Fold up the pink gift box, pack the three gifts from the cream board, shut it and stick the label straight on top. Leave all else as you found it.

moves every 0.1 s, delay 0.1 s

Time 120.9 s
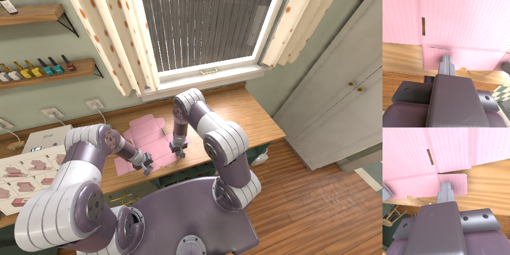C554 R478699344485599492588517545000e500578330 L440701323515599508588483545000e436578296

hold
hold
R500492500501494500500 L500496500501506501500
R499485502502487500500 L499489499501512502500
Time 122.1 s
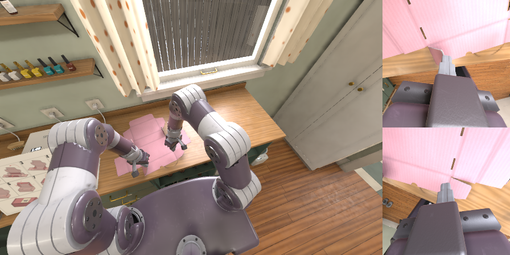C554 R470689347484598492556516581000e500571326 L437690321510599505599490499000e437567293

R483493506502483504500 L495490494500516503500
R483493506502484504500 L495490495500516503500
R484494506502485503500 L496491496501516503500
R486495504502487503500 L496492497501513503500
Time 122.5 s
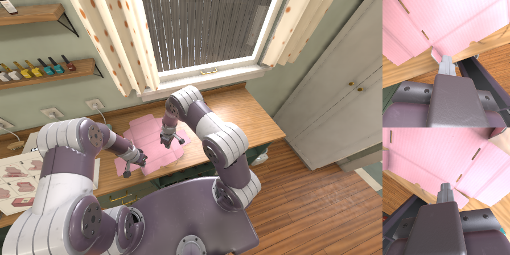C554 R462686350481598491533515593000e498572326 L434685319508600504596493473000e437564290

R492496502501492502500 L498495498500507502500
hold
hold
R501500499 L501499499500500500500
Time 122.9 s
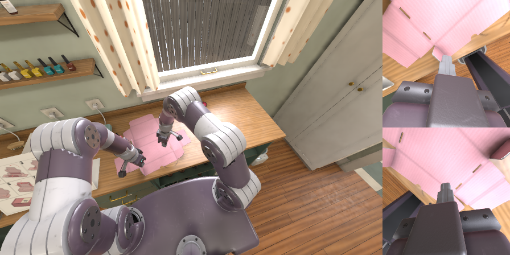C554 R459685352480598490520514597000e497573326 L433683319506600504592496461000e438562288

hold
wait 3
L501500500
L502500500
L502499500
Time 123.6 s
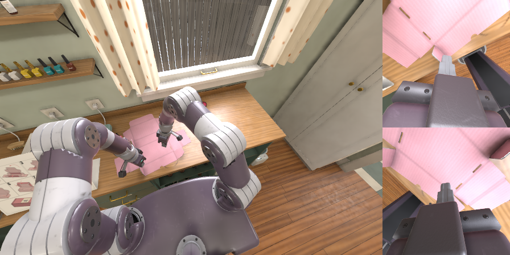C554 R459685351480597490521514597000e497573326 L433683319506600503592496461000e437562288

hold
hold
R510499499500507498500 L505509503501500498500
R519500500500513496500 L510518506501499497500
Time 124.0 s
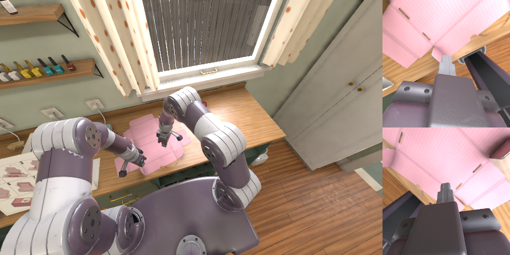C554 R459685351481598490522514596000e497573326 L434684319506600504592496461000e438562288

R524500502500516496500 L513525508501499497500
R526500502500517495500 L514528509502499496500
R526501501500518494500 L510527506502499497500
R525500500500518494500 L505523503502499498500
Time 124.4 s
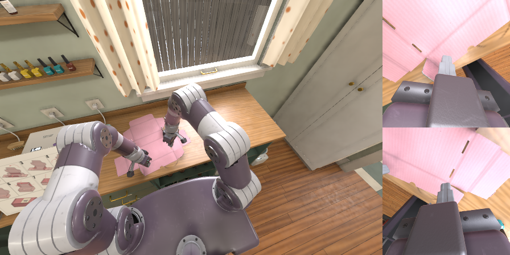C555 R470686352485599494546512588000e500570326 L439695323511599505592491463000e438572293

R526500500500518494500 L502516501
R526502501500518495500 L501510500
R525504500500518495500 L501507499
R524506499501517494500 L501506500
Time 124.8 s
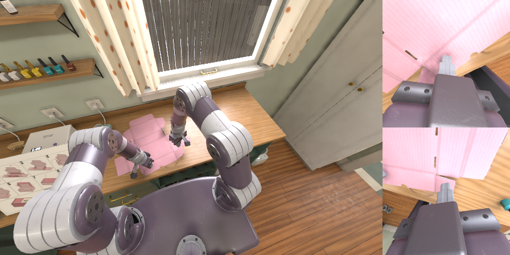C554 R481687353492600497570508571000e504568328 L440702323512599506593491463000e438579295

R524511498501517494500 L501505499
R521516497501517496500
R514521497501513497500
R506522497501507498500
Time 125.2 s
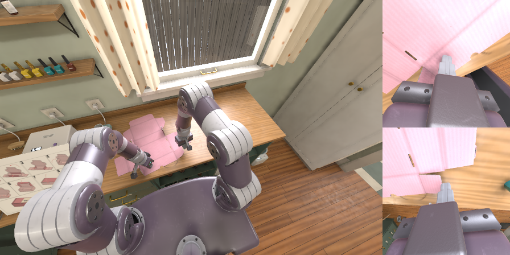C554 R490693353498600499586502551000e505571331 L439703324512599506593491463000e437580296

R500517496
R496510496
R494502496
R492494496
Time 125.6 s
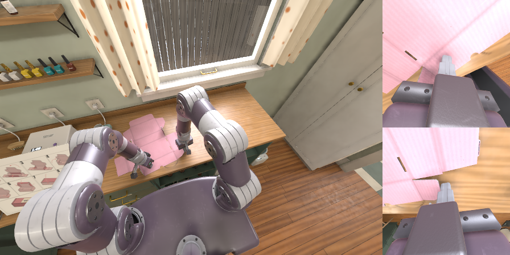C554 R490700351500600500588501548000e503577333 L439702324512599506593491463000e437580296

R491488495
R488484494
R484483492500501501500
R480486490499501502500
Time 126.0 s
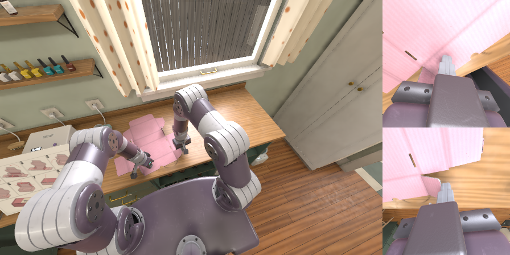C554 R486694349500600500588500548000e501573330 L439703324512599506593492463000e437580296

R477493488498500505500
R475499487496500508500
R476507487495500509500
R477514488496500508500
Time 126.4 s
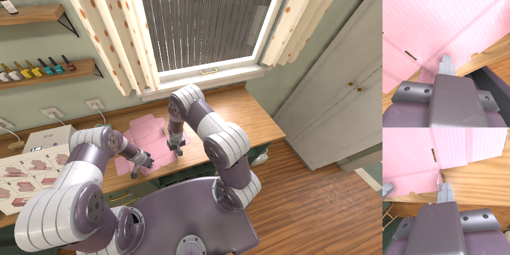C554 R476692344492600496588509547000e499570326 L439702324512599506593491463000e438580296

R484516491497500506500
R492515495
R497513498
R499511499
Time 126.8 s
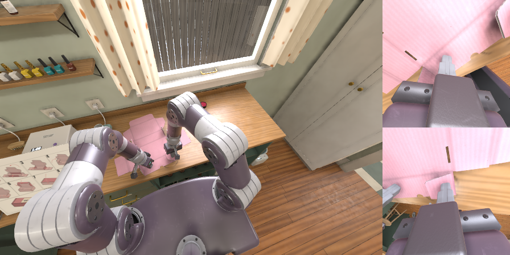C554 R470698341485599492587517547000e496577326 L439702324512599506593491463000e438580296

R500506499
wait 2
L501503499
R501502500 L501502500
R505502501 L505502501
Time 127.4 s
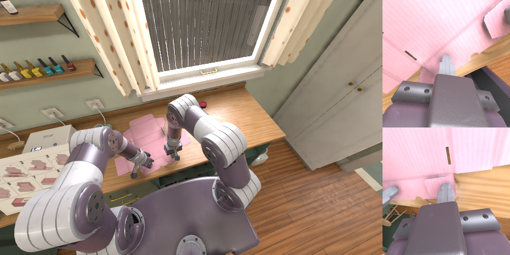C554 R470700341485599492587517547000e496580326 L439702324512599506593491463000e438580296

R509502502500501500500 L509502502500501500500
R513502502 L513502504
R516502503499501500500 L515502506500501499500
R516502503 L515502505501502499500
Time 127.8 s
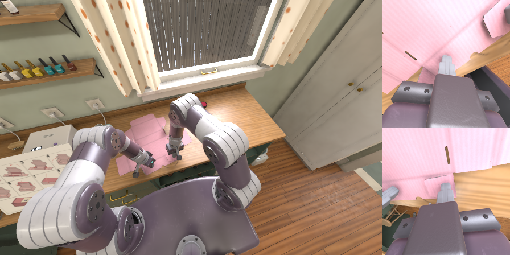C554 R473700342484598492587517546000e499580327 L443702325512599506592491463000e440580297

R514502502500501500500 L513502505
R509502500 L509502503
R504502500
L502502501500500499500
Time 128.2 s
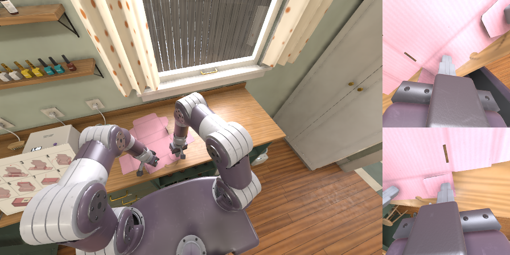C554 R477700343484598492587518545000e502580328 L447702326512599506592491461000e443580298

hold
hold
R501496501501495499500 L500491499
R500490502502490500500 L498479498500499500500
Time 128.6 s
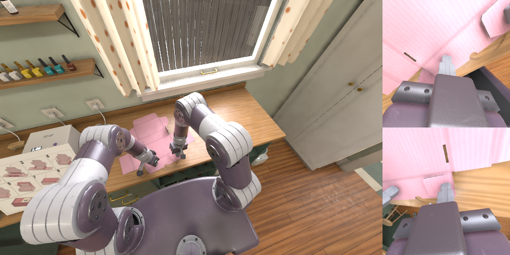C554 R478700343484598492587518546000e502579328 L447702326513599506592491461000e442579297

R497484502502486500500 L496469497500498501500
R496481501503484500500 L494465494500498501500
R492483503503483501500 L493470493499499501500
R489486504502483502500 L492479494499499501500
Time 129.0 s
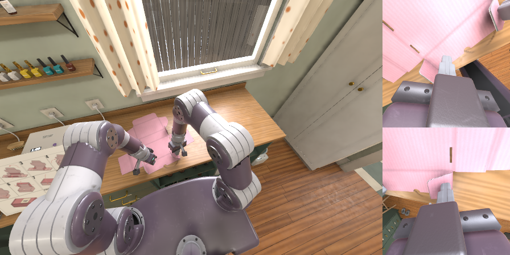C555 R477694344486599492577516562000e502574326 L445691325512599507592492463000e442569293

R485490506502482503500 L490487494499499502500
R482492507502482503500 L489493493
R481493506502482503500 L489497493499500501500
R481493505502482504500 L489498492498500502500
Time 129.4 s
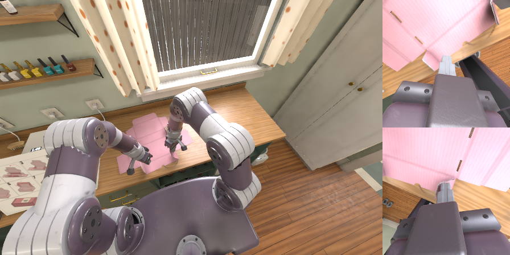C554 R470690346484598492557516581000e500573325 L441684322510599506593493464000e440563290

R481493506502483504500 L489497492
R481493506502483504500 L490497492499500502500
R483494505502484504500 L490498493
R485495504502486503500 L491499494
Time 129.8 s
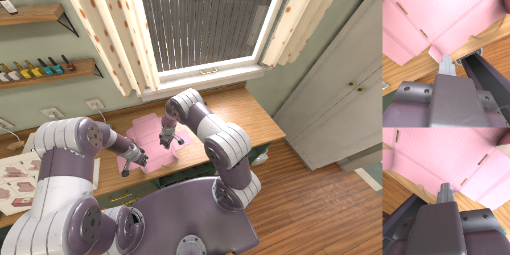C554 R462687349482598490531516594000e498574325 L436683319508600504593494464000e438562289

R491497502501492502500 L495499496499500501500
R498498501
hold
hold
